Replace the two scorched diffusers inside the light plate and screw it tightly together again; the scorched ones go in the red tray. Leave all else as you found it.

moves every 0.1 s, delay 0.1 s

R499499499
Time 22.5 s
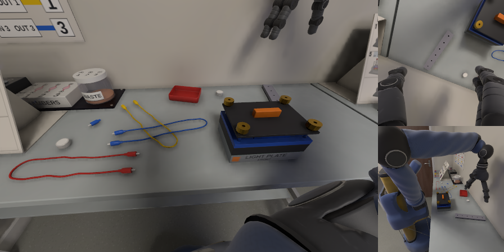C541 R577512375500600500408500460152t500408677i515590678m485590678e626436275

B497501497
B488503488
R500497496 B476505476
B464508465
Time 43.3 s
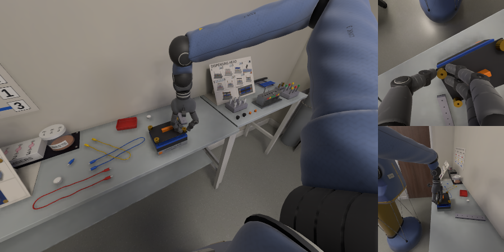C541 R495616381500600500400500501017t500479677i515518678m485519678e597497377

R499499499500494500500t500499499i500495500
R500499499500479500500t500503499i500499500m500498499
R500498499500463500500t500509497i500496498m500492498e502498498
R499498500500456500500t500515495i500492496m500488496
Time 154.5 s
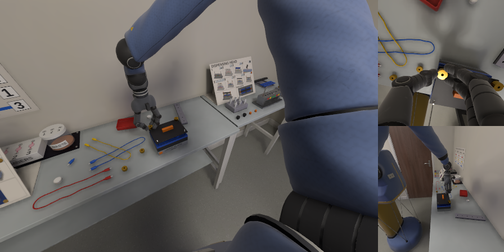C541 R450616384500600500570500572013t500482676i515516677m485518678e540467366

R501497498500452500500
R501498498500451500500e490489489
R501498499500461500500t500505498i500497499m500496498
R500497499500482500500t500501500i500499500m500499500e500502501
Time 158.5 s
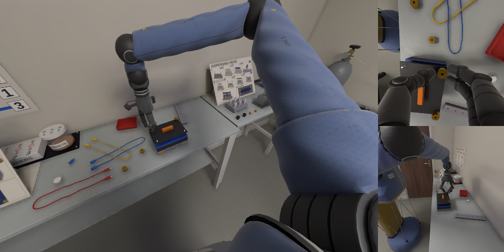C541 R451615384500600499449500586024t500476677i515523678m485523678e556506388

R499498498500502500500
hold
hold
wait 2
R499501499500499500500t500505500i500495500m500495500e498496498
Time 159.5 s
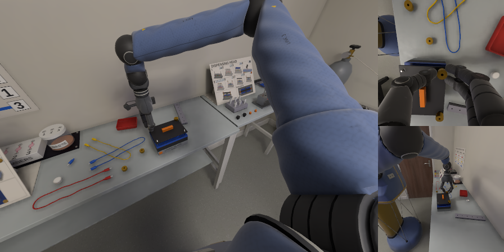C541 R450615384500600500451500587017t500480677i515519678m485520679e555504388

R500499499500495500500t500501499i500499500m500498499
R500499499500478500500t500505498i500498499m500494498
R500499499500461500500t500509497i500496498m500493498e499492497
R500498499501454500500t500510497i500494498m500493498
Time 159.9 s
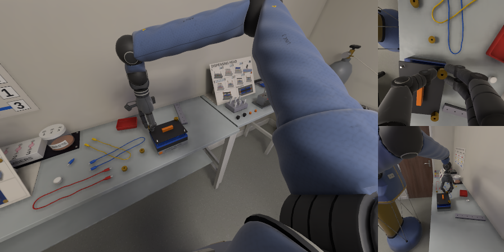C541 R451616384500600499438500578015t500480676i515517678m485518678e556504388

R500498500501452500500t500510497i500494498m500493498
R500498500500452500500t500511496i500494497m500492497e498491496
R500498500500453500500
R499498500500453500500e497491496
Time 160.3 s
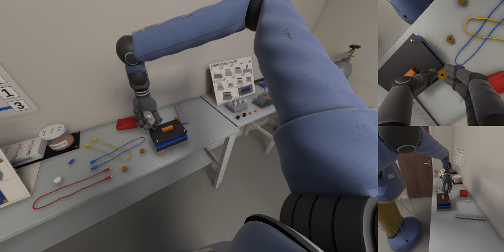C541 R451616384500600500401500517013t500482676i515516678m485518678e555498386

R499498500500452499500
R498498500500452500500e496491496
R498498500500453500500
R498498500500452500500e496490495
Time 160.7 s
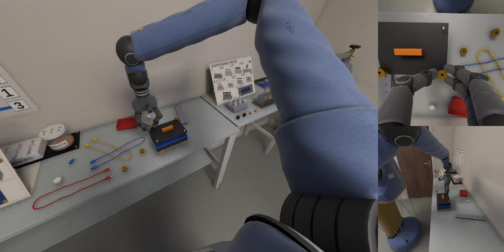C541 R451616385500600500416500446013t500482676i515516677m485518678e553494383

R498498500500452500500
R498498499500453500500e496489495
R498498499500453500500
R497498498500452500500e495489494
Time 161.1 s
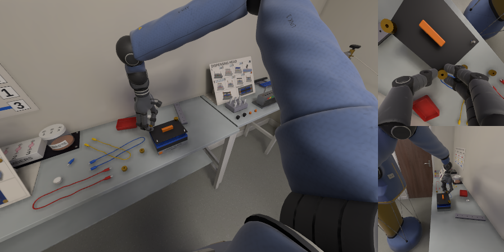C541 R451616385500600500473500404013t500482676i515516677m485518678e551488381

R498498498500452500500
R498498498500452500500e495489494
R498498498500452500500
R498498497500453500500e495489493
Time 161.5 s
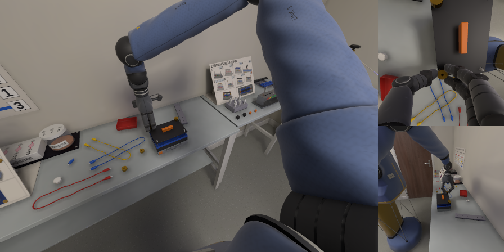C541 R450616385500600500545500411013t500482676i515516677m485518678e549483378

R498498497500453500500
R499497497500452500500e495489493
R499498497500452500500
R499498497500453500500e494488492
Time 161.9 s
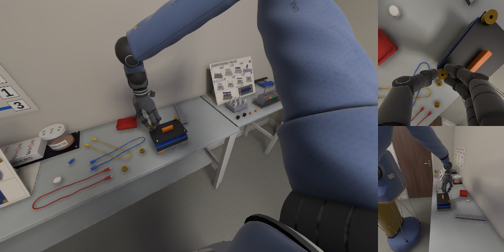C541 R450615385500600500594500465013t500482676i515516677m485518678e546477374

R500497497500453500500
R500498497500452500500e494488492
R500498498500452500500
R500499498500453500500e492489491
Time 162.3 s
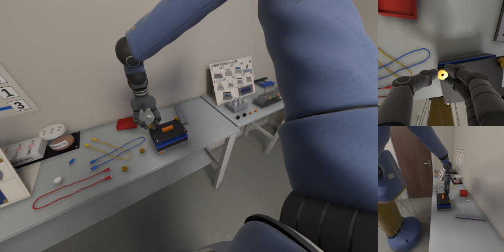C541 R449615384500600500593500537013t500482676i515516677m485518678e543471370

R501499498500453500500
R500497498500462500500
R500496499500481500500e501501501
R500496499500495500500e505506505
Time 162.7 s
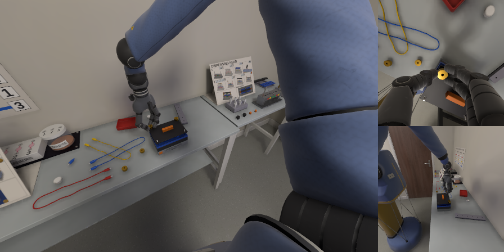C541 R450615384500600500550500587013t500482676i515516677m485518678e540466366

hold
hold
hold
R499493499500501500500e503503503
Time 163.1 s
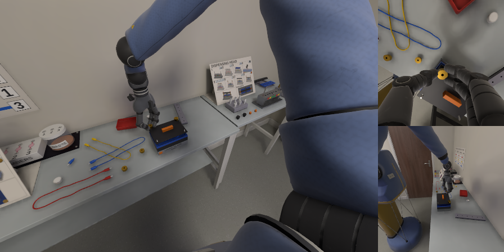C541 R450615384500600500546500589013t500482676i515516677m485518678e541467366

R499488498500503500500e509506506
R499486495500510500500e514515512
R497486490500519500500e515522517
R492489479500527500500e505518513
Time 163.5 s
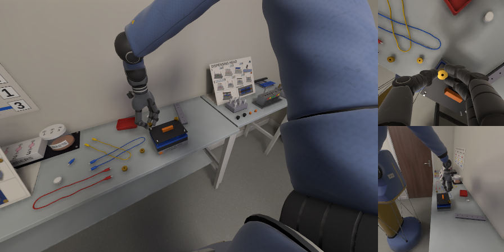C541 R450611383499600500552500585013t500482676i515516677m485518678e545469369

R487492467500532499500
R484496460500533499500
R484498458500534500500
R486499459500534500500
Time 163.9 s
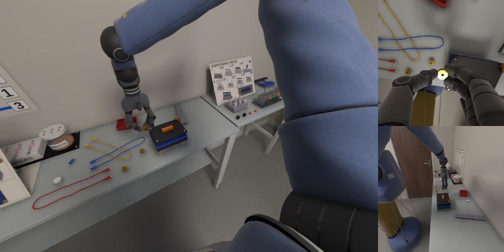C541 R445607371500600500585500553013t500482676i515516677m485518678e544474372

R486499460500534500500e483506502
R486501462499535500500e481506502
R487505465499535500500e482510504
R490514473500534500500e483517508
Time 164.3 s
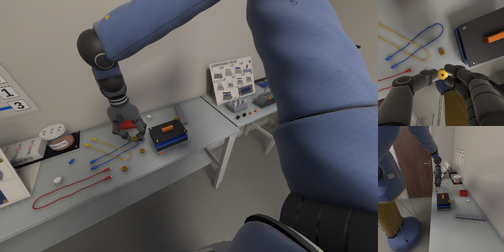C541 R439608354500600501600500503013t500482676i515516677m485518678e536476373

R494523483500534500500e485524512
R498532492499534500500e489529516
R499538497499534501500e490533516
R500540498500533500500
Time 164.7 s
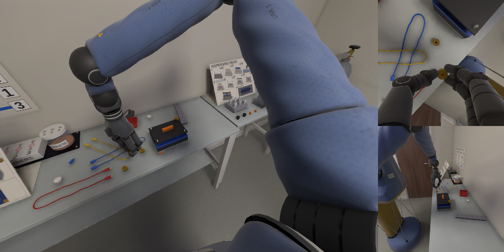C541 R436618346500600500588500452013t500482676i515516677m485518678e529485377

R500537498501532500500
R499529498501525500500
R500521499500517501500
R500515499500509501500
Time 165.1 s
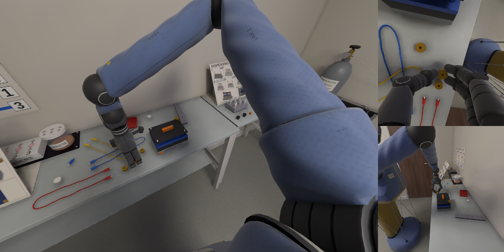C541 R436634346501600500557500418013t500482676i515516677m485518678e525499383

R500511499t500508497i500496499m500493498
R499505498t500503499i500499500m500498499
Rt500499500i500501500m500501500
Rt500498500i500502500m500502500
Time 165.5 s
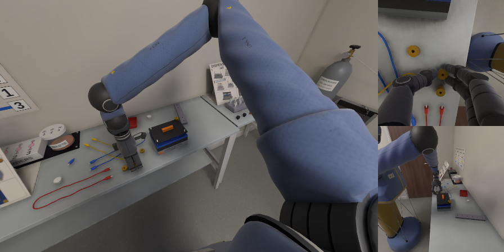C541 R436640346500600500550500413013t500482676i515516677m485518678e524504385

Rt500496500i500503500m500503500
Rt500496500i500504500m500504500
Rt500492500i500508500m500507500
Rt500494500i500506500m500505500
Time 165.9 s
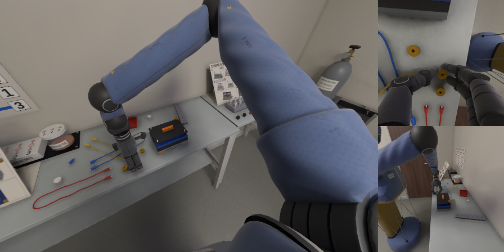C541 R436640346500600500550500413020t500478676i515520678m485522678e524504385

hold
hold
Ri500501501
hold
Ri500501500
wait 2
R500491499e501493497
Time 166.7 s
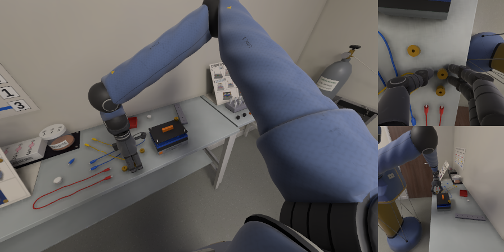C541 R436640346500600500550500413032t500472676i515526678m485527678e524504385

R500481499500502500500
R499470499500511500500
R500463499500521499500
R499455499500528499500e513478493
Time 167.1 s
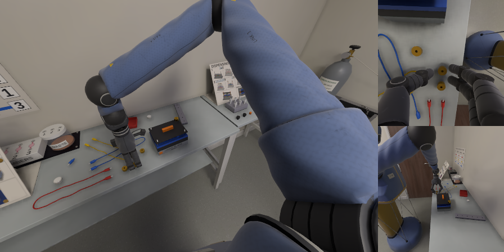C541 R436632346500600500543500410032t500472676i515527678m485527678e527499383

R500451499500532500500e515477491
R504455505500534500500e521482494
R511466513500534499500e525489498
R521481525500534499500
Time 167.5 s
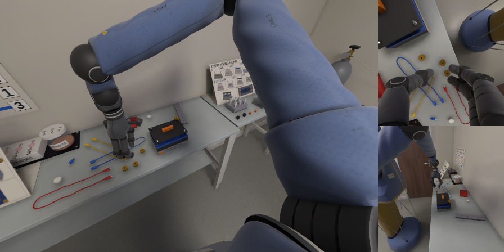C541 R437615347499600500504500400032t500472676i515527678m485527678e534489380

R529493535500534499500
R532499539500534500500e542508506
R532499539500534500500e539494497
R532498538500534499500e536493496
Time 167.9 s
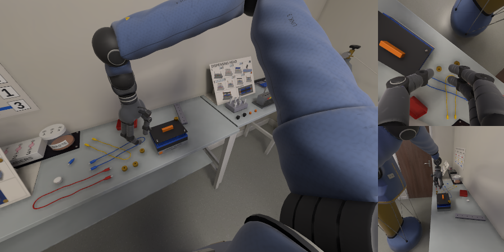C541 R449608361500600500447500415032t500472676i515527678m485527678e551490382

R532498537501533499500e536503500
R533499538501533499500e536510502
R534499540501534500500e537513502
R533499539501534500500e534510500
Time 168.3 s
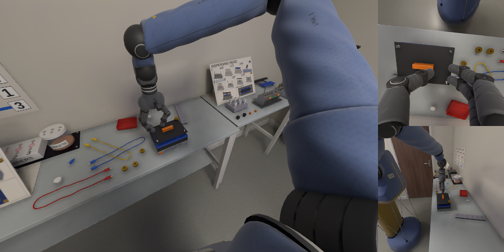C541 R462608377500600500415500448032t500472676i515527678m485527678e567490381

R533500538501533499500e527498494
R530500536501531499500e522496493
R526500531501527499500e521506498
R517502520500520500500e514509501
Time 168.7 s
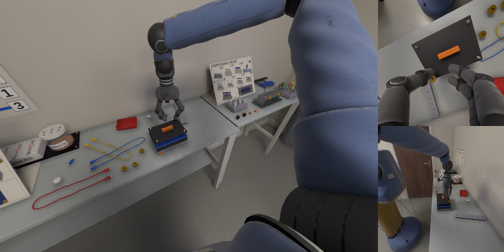C541 R478608397500600499400500503032t500472676i515527678m485527678e580490379

R508505509500514500500
R502503502501507499500
hold
R499498498501500500500
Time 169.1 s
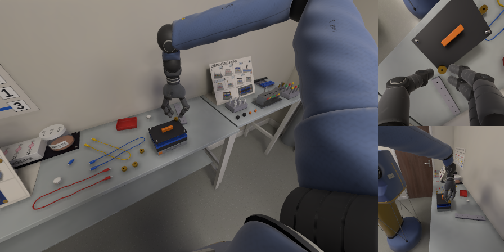C541 R483610403500600499403500526032t500472676i515527678m485527678e584493379

hold
hold
hold
hold
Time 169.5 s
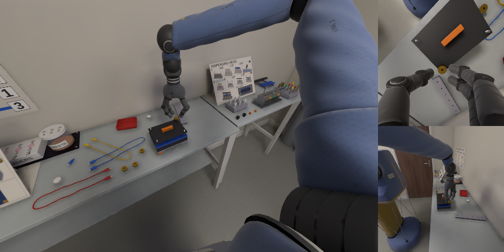C541 R483610403500600500403500526032t500472676i515527678m485527678e584493379

hold
R499498498
hold
R499498498
R499498498
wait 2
R499504498
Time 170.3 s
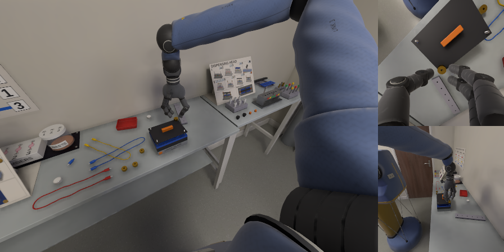C541 R482610402500600500403500526032t500472676i515527678m485527678e584493379

R499510497t500502500i500497500m500497500
R499513498t500504499m500496499
R499511498t500503500m500496500
R499506498500499500500t500504500i500496500m500495500
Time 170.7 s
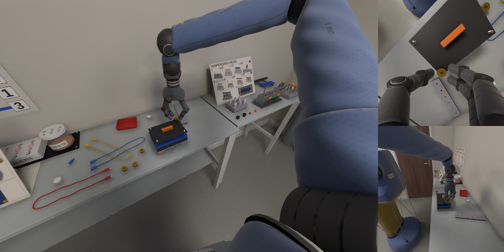C541 R482614402500600500403500526029t500474676i515525678m485525678e584495380

R500501499500498500500t500504500i500496500m500495500
R500498499500498500500t500504500i500496500m500495500
R499498499500498500500t500504500i500496500m500495500
R499499499501498500500t500504500i500496500m500499500
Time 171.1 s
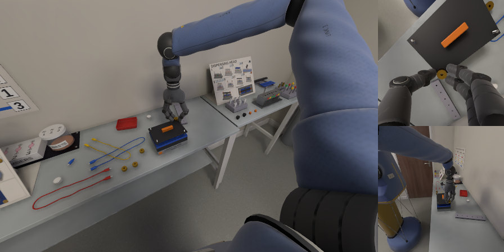C541 R482616402500600499403500524019t500478676i515521678m485520678e583496381

R499499498501498500500t500499500i500496500
R499498498500497500500i500496500
R499499499500494500500i500496500
R500499499500479500500i500496500e499496498
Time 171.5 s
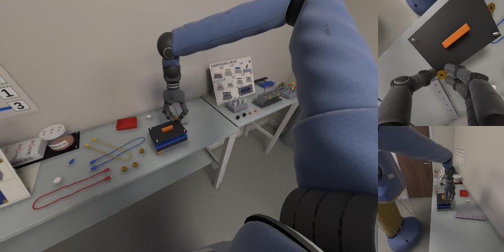C541 R482616402500600500402500520017t500478677i515516678m485519678e583496381

R500498499500462500500i500496500
R499498500500455500500t500502499i500499499m500498499e497492497
R499499500500454500500t500509497i500495498m500493498
R499498500500453500500t500515495i500490496m500489496e495492497
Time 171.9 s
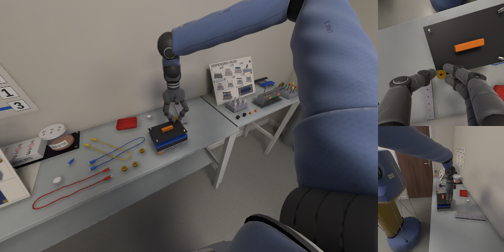C541 R482616402500600500404500471016t500478676i515514678m485519678e582493379

R499498500500453500500t500516494i500488495m500488496
R498498500500454500500t500515494i500488495e494491497
R498498500500454500500t500515494m500489496
R497498499501453500500
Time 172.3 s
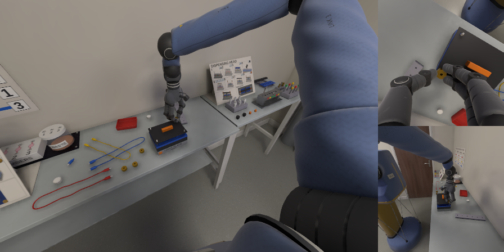C541 R482616403500600499447500415012t500480676i515513677m485516677e580488378

R497498499500453500500e494491496
R497498499500453500500
R496497499500453500500e493490496
R496498498500452500500e493489495
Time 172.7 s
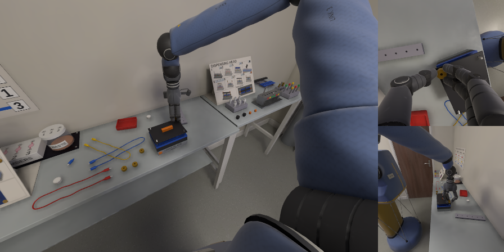C541 R482616403500600500516500401012t500480676i515513677m485516677e577484376

R496498498500451500500e493489495
R496497497500451501500e494490495
R496498497500451501500e494490495
R497498496500451500500e493490495
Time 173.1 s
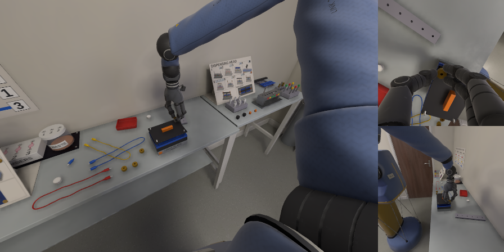C541 R481616403500600500579500439012t500480676i515513677m485516677e574478373

R497497496500451500500e493490495
R498498495500452500500e493490495
R498498495500451500500e493490494
R498497495500451500500e492490494
